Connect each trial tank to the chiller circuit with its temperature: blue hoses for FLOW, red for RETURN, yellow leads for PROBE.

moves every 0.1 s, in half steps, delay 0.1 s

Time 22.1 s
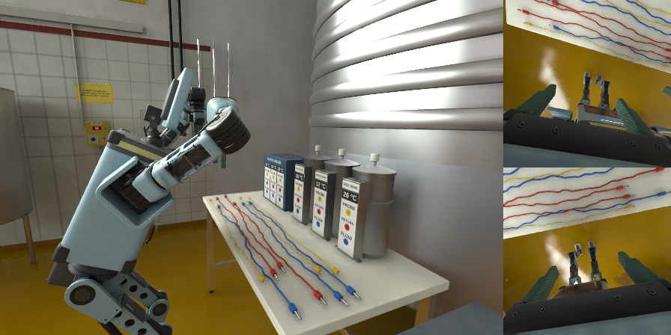C510 R471538490501600500540499408110e489501416 L437517552500600501540501408110e398498607

hold
R500494500e509510507 L498494500
R498480498500500498500e522520517 L496480500e498484498
R498464498e526516523 L496464498500500498500e494466495
R498452500500500498500e519506526 L496452498e493454493
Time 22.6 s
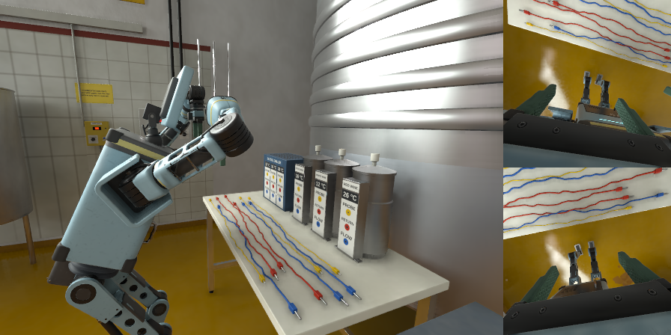C510 R471535490502600500540499408110e491503418 L437513552500600501540501408110e397497607

R498442500e511496527 L496442498502500498500e491448489
R498446498e502486518 L498446500e489450491
R498452498500500498500e495480511 L498450498500500498500e485452490
R498462500e493480507 L498460500e487460493
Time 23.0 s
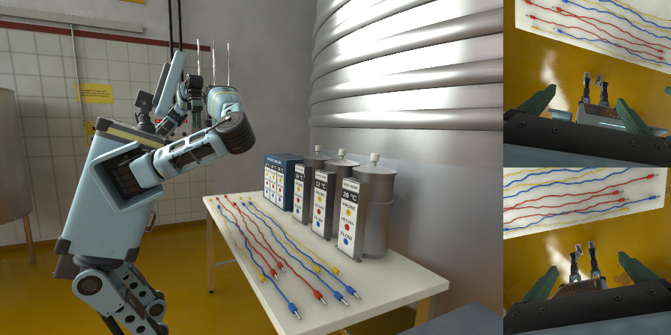C510 R471522489503600500540499408110e494502423 L436501552502600502540501408110e395486605

R498466500e488478503 L500466500e489464493
R500462500e480466496 L500462500e487460491
R502466502500500502500e475464491 L504466500500500502500e485462488
R506482503e473470487 L508482503e481468488
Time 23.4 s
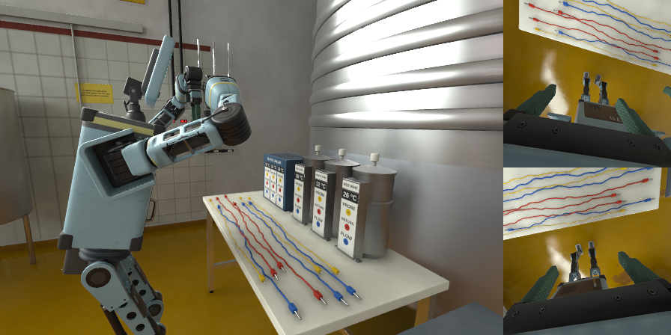C510 R470513489503600501540499408110e491496424 L436492551502600502540501408110e392476603

R510500503498500504500e485488492 L511498505498500504500e491486493
R508508503 L510506505
hold
hold
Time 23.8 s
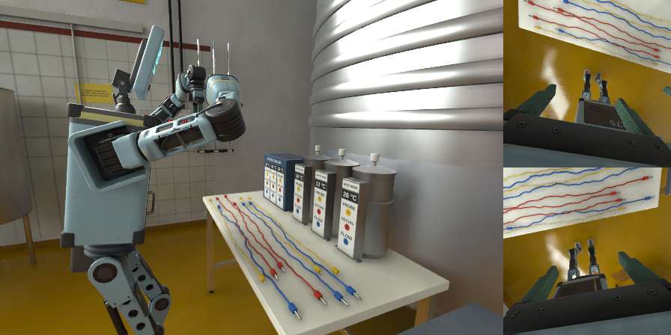C510 R472514490500600499540499408110e487493423 L438492552499600500540501408110e390473601

hold
hold
B504501500
B515503499
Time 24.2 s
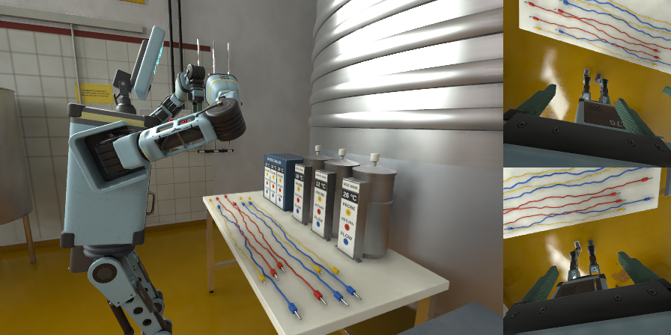C510 R471513490501600499540499408110e488493423 L437491552500600501540501408110e391473602

B528506497
R510502505500500502500 B541509495
B550511495
B556512495
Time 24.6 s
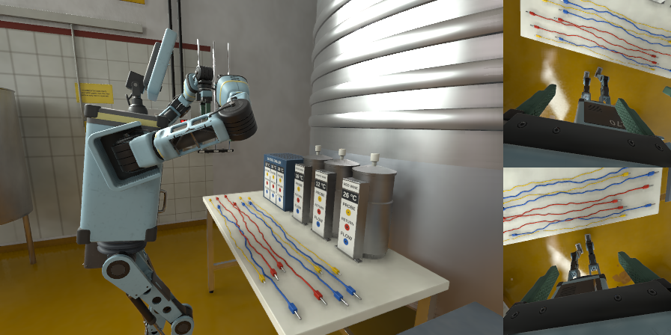C510 R483513497501600500539499408110e496493428 L449491560500600501539501408110e400473608

B559513494
B559513494
L500500500 B556512494
B550510495
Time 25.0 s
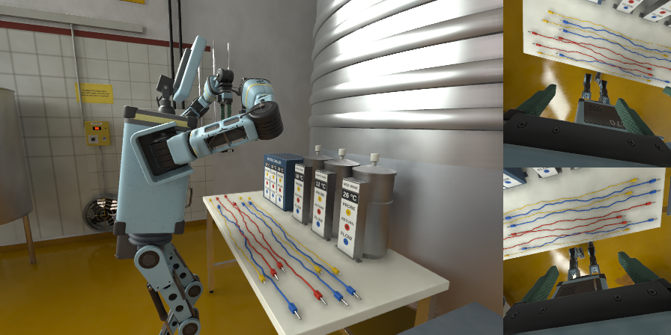C510 R505513511501600499537499407110e516493442 L473491574500600501537501407110e424473623

B540508496
B528506497
B515503498
hold
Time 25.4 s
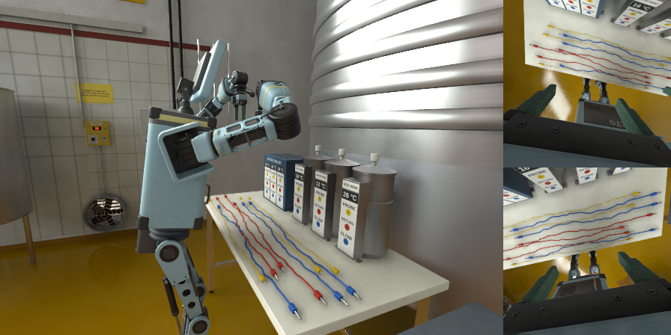C510 R520513519500600499536499407110e531493451 L488491583500600500536500407110e441473633

hold
hold
hold
hold
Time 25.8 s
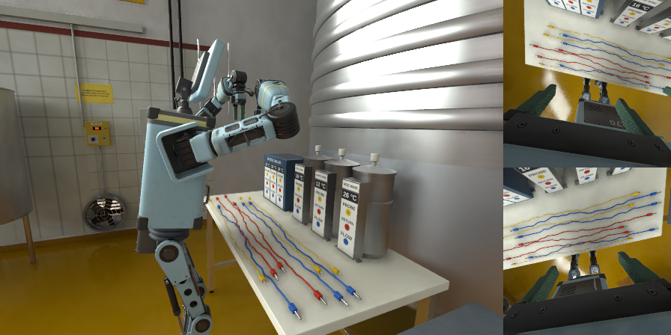C510 R518513518501600500536499407110e532493451 L487491582500600501536501407110e442473634

hold
hold
hold
R509512487500504498460e498496480 L503518508502496498460e489502505
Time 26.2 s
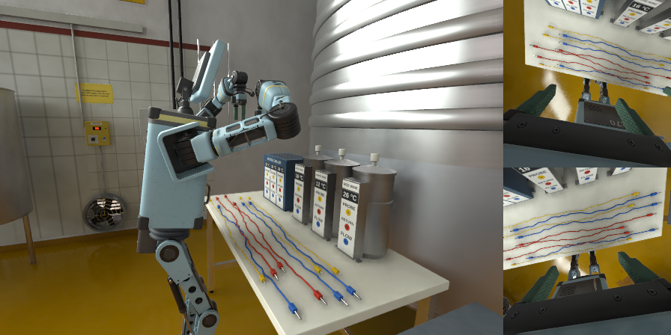C510 R519513519501600499536499407110e532493451 L487491583500600501536501407110e442473634

R521528474498510496460e493492455 L508538519504490498460e475498511
R535546456497518494460e487488434 L511560529506482497460e462494516
R543556442497522492460e477480419 L512574538511474495460e456492515
R547564435495526489460e476488421 L511586543513470495460e470508519
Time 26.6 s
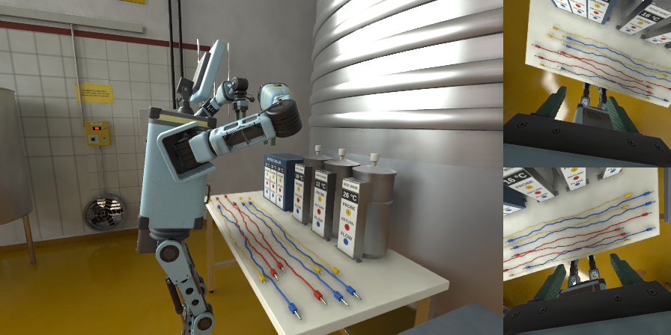C510 R525521512504600497527496404074e531491442 L489501588502600505546504411067e437472636

R549560435495528487460e479504431 L513582546513470493464e481518522
R549564437495530487471e488526442 L515582546511470495500e494526521
R551562435495532487500e490534447 L513578544513468493500
R549564435493532487500e489532453 L512576540513468493500
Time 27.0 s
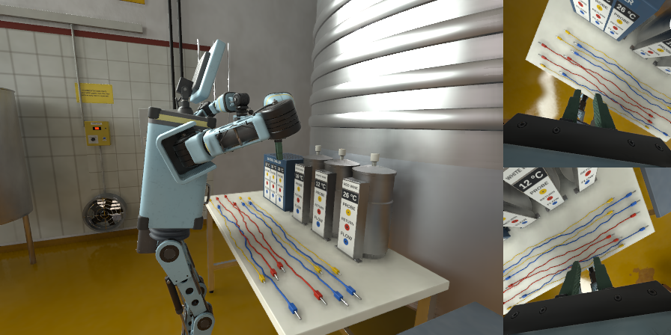C510 R536535497512599492504491400024e526492426 L492520598503599515565509425024e433475640

R547560435493532487500 L510572537513470493500
R545558437493532487500 L510572539513470495500
R545560439493532487500 L512572540513468495500
R545558439494532485500 L512570538513468493500
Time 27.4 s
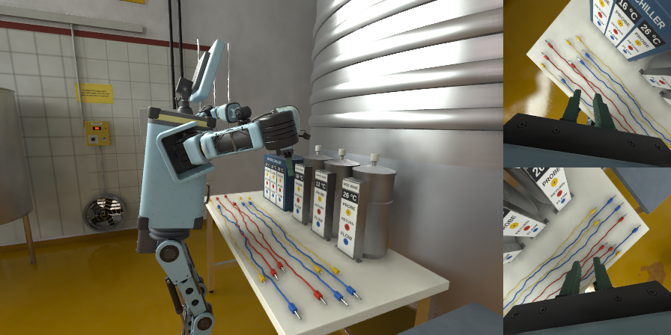C510 R546548483519597484479488403024e524500416 L494536607503597525582512444024e434481643

R545558439494534485500 L510570537513470493500
R543558438493534487500 L508570537513470495500
R543558440493532487500 L508570537513468495500
R545558441494532485500 L510570537513468493500
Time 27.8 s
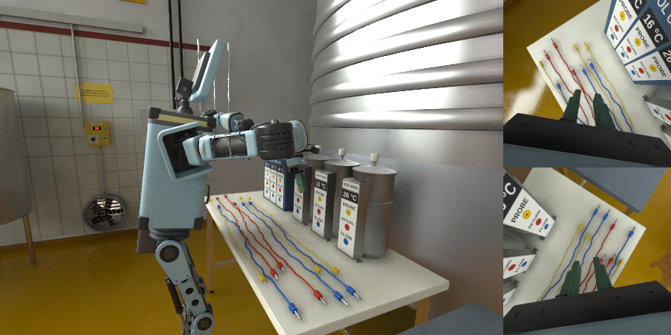C510 R556561469523594474454487412024e521507410 L496552615499594535593513466024e437487645

R543558438496532485500e492520485 L510570537513470493500
R543560438495532487500 L508570537513470495500
R543560438493532487500 L508572535513470495500
R543564436494532485500 L508574537513468493500
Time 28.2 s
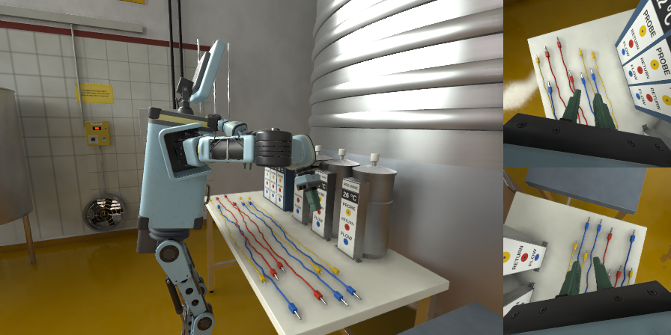C510 R566574456525590464432489427024e520512406 L498568623494590543599511491024e443494645

R543566436494530485500 L508578537513468493500
R543566438493530487500 L508580537513470493500
R543568440495530487500 L508584537513470495500
R541570440495528487500 L508586537513470495500
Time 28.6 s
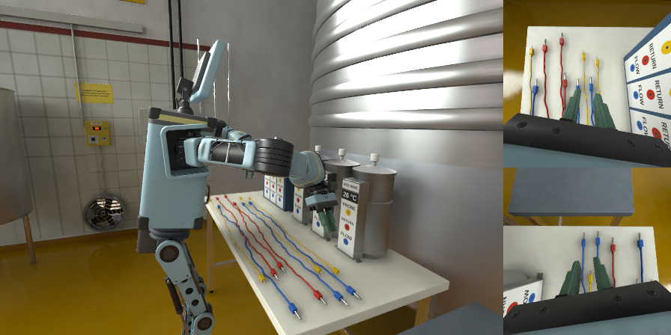C510 R576589442524585454416494446024e520518406 L500586632487586549599506516024e449503644

R539572442495524489500 L508586535511472493500e523566492
R538576448497520492500 L506590533509478495500
R535578454497514494500 L505590531508484497500
R526576461498506496500 L506584523504490498500
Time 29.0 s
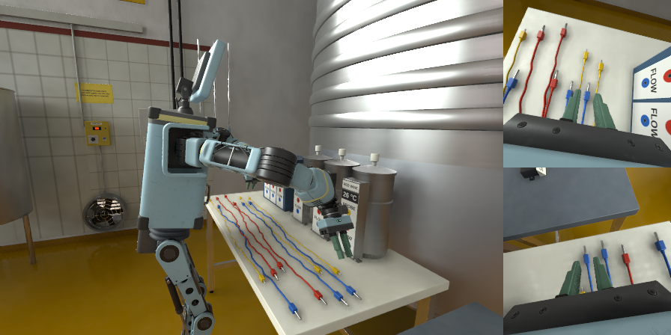C510 R585606429521582447408499462024e522525410 L502605639479582553594501535024e455516642

R519570472 L504574515
R511548487 L503550508
R504526496 L500526504
R502510500 L500510500
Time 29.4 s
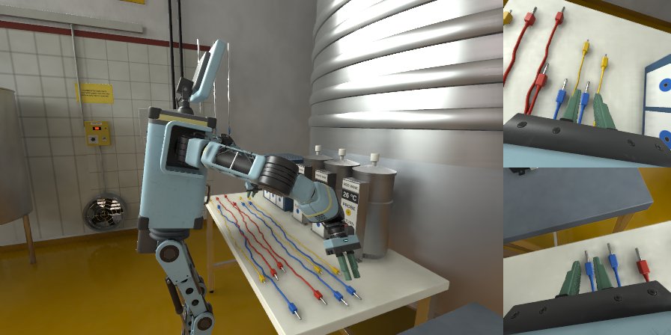C510 R588619424521582447407500463024e524532414 L503619642478582553593500538024e459526639

R500506500 L500506498
hold
hold
hold
R498508504 L500508498500502500500
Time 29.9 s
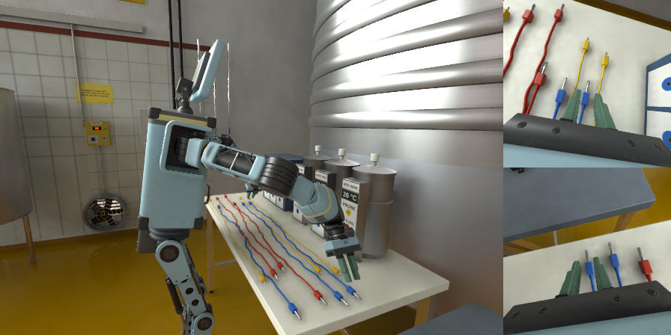C510 R588620424521582447407500463024e524533415 L503620642478582553593500537024e459527638

R497516506 L502518496500504500500
R499528508 L502528496502504500500
R501534508 L502532498
R500536504 L500536500500502500500e496536498
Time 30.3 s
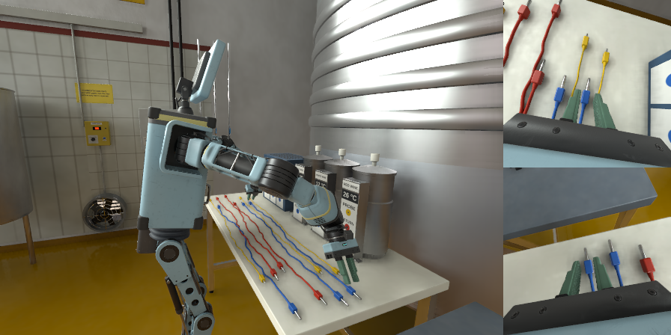C510 R588623425521582447407500463024e525534417 L503624641480582554594500535024e460530637

R500530500 L500532500e492534499
R498522500 L498522502
R500512502 L502510500
hold
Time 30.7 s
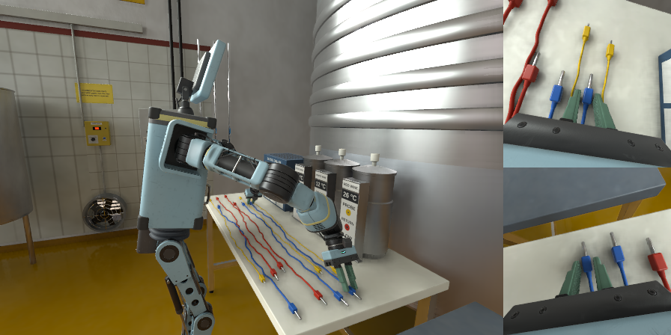C510 R588630426521582447407500463024e525538419 L503630641480582554594500534024e460536636

R500502500
hold
R500502500500500500476 L500502500500500500476
hold
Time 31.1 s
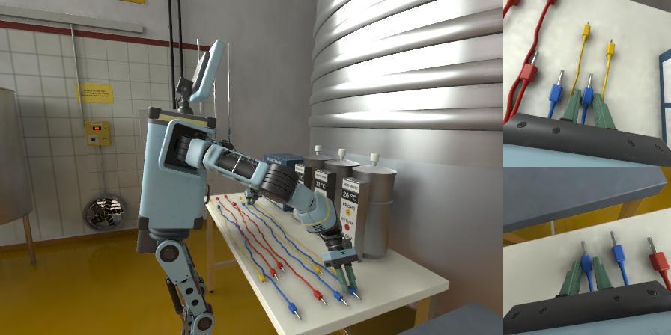C510 R588631426521582447407500463023e525539420 L503631641480582554594500534024e460536636

hold
L502502500
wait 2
R500482500500498500500 L504484500500502498500
R502462504500492500500 L506464501498508498500
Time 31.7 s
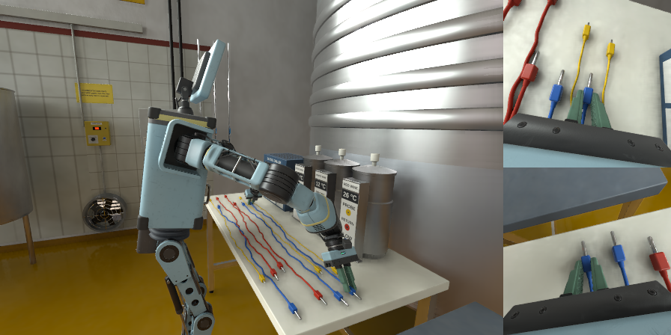C510 R588631426522582447407500463015e525539420 L503631641480582554594500534015e460536636

R507444509500480500500 L510448499500520500500
R508440517500470502500 L512444497500530500500
R510440521500466500500 L517446496500534500500
R511444525500464500500 L521450496500536500500
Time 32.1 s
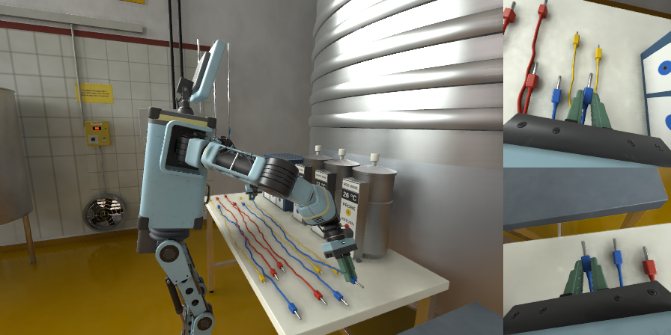C510 R589620428528582450413500450015e524532414 L505621641489582556598500521015e457529639

R511452527500464500500 L523454494500536502500
R509456531500464500500 L523456492500534502500
R508458533500464502500 L523460490500534500500
R508460535500464502500 L523462488500536500500
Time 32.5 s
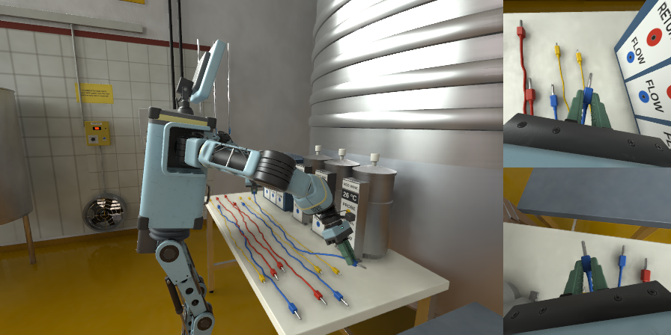C510 R591609434541582460431500428015e521526408 L510610639503582557600500494015e454521642

R506464537502464500500e491478487 L526464487500536500500
R504468541502464500500 L528464485500536500500e481490512
R501470542500464500500 L528466483500534500500
R499476544500464500500 L526472481500534500500
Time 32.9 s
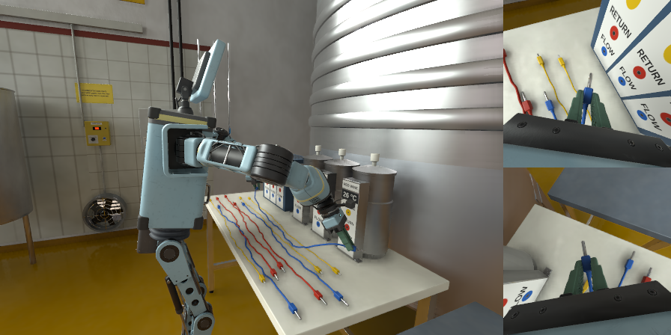C510 R592600443550582473453500412015e518522405 L515602636519582554594500466015e451517645

R501476548502464500500 L531472475500536498500
R497484550502464502500 L529478471500536500500
R492492551500464502500 L530484467500536500500
R490498553500464500500 L530492461498536500500
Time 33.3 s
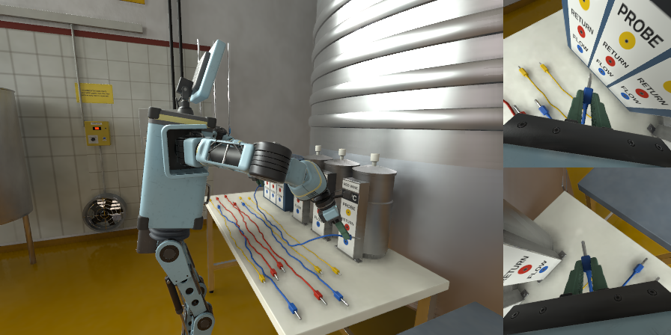C510 R592595454555583490483499402015e517520403 L522596630534582546580501440015e449513645

R488506555502464500500 L526506461498536500500
R486514555502464500500 L524516460500536500500
R486524553500464500500 L520530462500536500500
R486536551500464500500e512504515 L520538464500536500500
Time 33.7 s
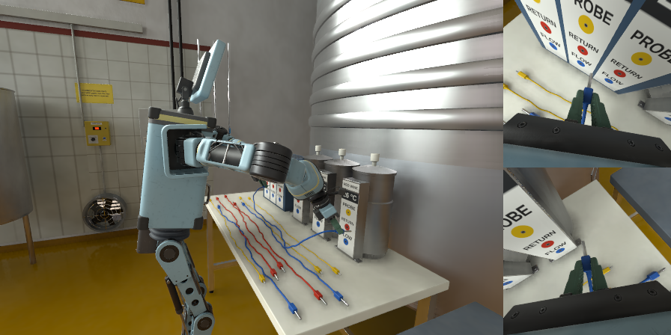C510 R589597465556583504507500400015e518521404 L528597623544582536563500422015e450514645

R489548547500464502500 L519546472500534500500
R493556544500468500500 L519554478500532500500
R502566534500480500500 L524562486498522500500e520530484
R511566525 L525566493e528536479
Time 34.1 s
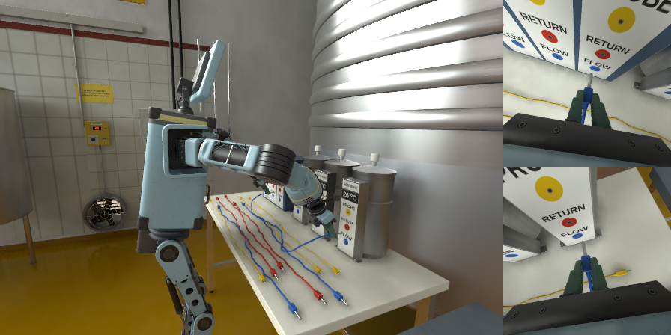C510 R587607476552583518533500406015e521523408 L532607616552582523540501408015e453519643

R514548516 L520548498500502500500
R509530507 L510530501
R508506503 L506506503500500498500
hold
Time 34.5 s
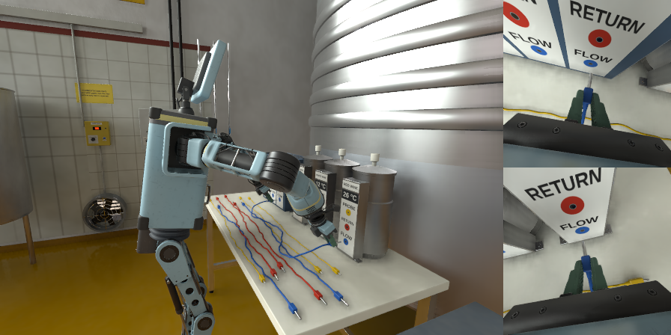C510 R589618480552583520536500407015e525529415 L536618615553583520536500407015e457525640

L500502500
R500500500
hold
R500500500
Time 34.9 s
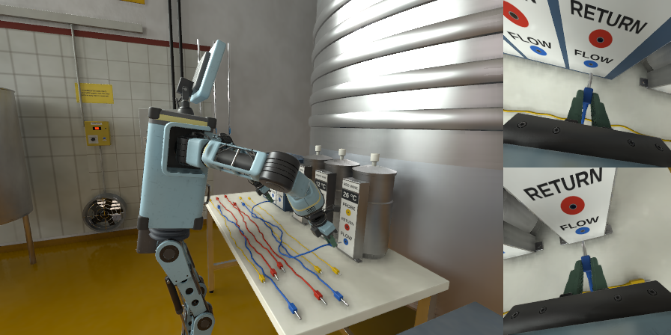C510 R589618480552583520536500407015e525529415 L537618615553582520536500407015e458525640

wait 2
R508500501502500498500 L504500504
R514500500 L507502511e496508502
R518498502500500498500 L513502511e496514502
R518498504500500498500 L515500512e498512500
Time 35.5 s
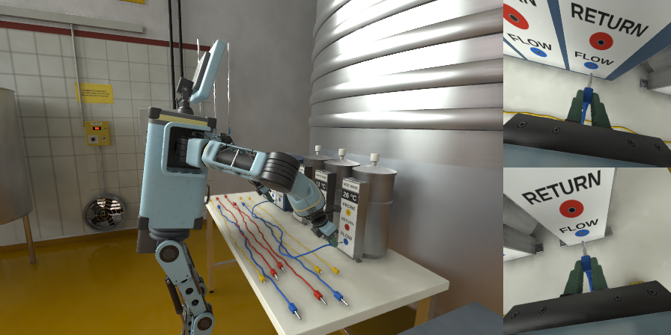C510 R591618480552583521536500407015e525529416 L537618616553582520536500407015e457526640

R515500506 L513500507e502508496
R513500506 L513498506
R513500506 L514500504
R514500504 L513502506
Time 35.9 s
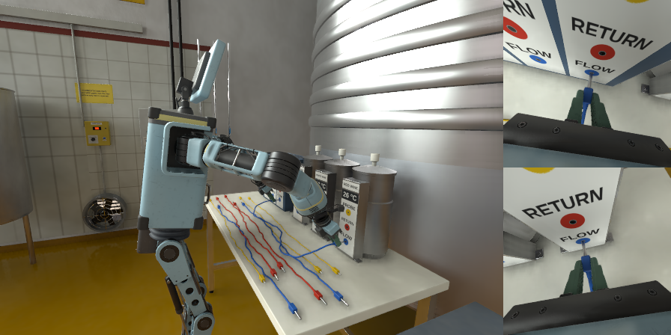C510 R595618481553582521536500407015e526529418 L541618618553582520536500407015e457528639

R513500506 L513500506
R510500503 L510500503
L506500503
R504500502
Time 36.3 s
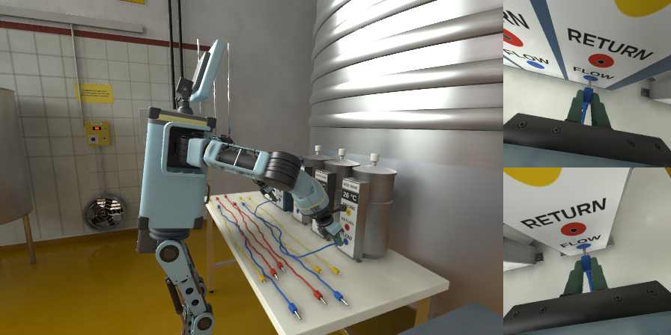C510 R597618482553582521536500407015e527529420 L543618619553583520536500407015e459528638

hold
hold
hold
R508500503 L510500503
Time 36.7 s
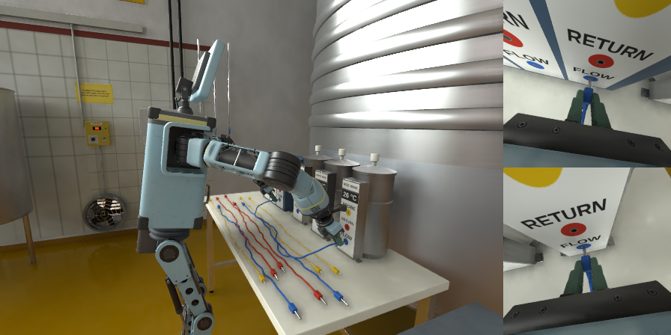C510 R597618482553582520536500407015e527529420 L543618619553583520536500407015e459528638

R515498506 L515500506
R519500508 L519500506
R521500508500500496500 L523500509
R523500509 L527500509502500496500
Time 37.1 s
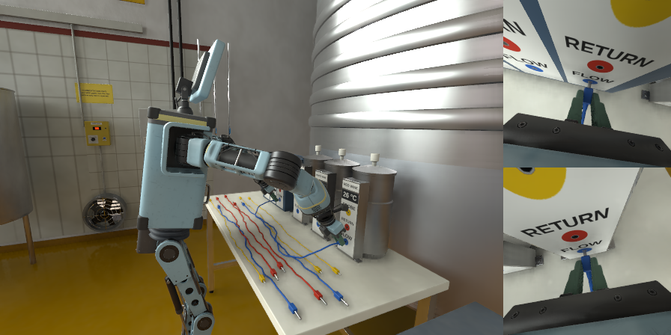C510 R599618482553583520536500407015e528529422 L544618620552583520536500407015e460528637

R531500511502500496500 L533500512503500494500
R535500514 L539500514
R535500514502500496500 L539500514501500494500
R531500511 L529500511
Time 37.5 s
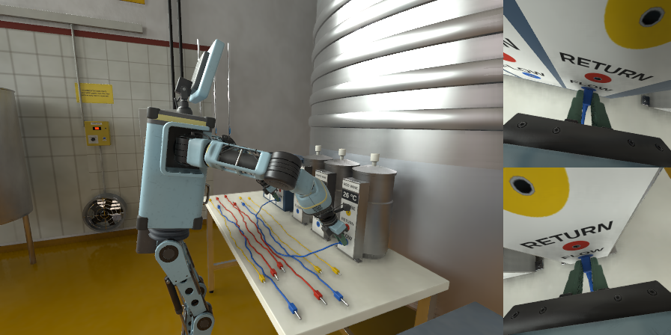C510 R602618483553582520536500407016e529530424 L548618621553582521536500407015e462528636

R535500512 L533500512
hold
R529500511
hold
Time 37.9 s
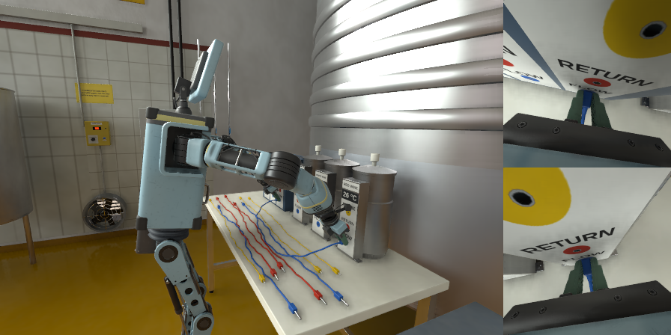C510 R603618484553582521537500407015e530530426 L549618621553582520536500407015e462529635

hold
R521500508 L521500506
R513500506500502498500 L514500504500498498500
R508500503 L506500501
R500500500 L500500498
R498500500502502500500 L498500498500498500500
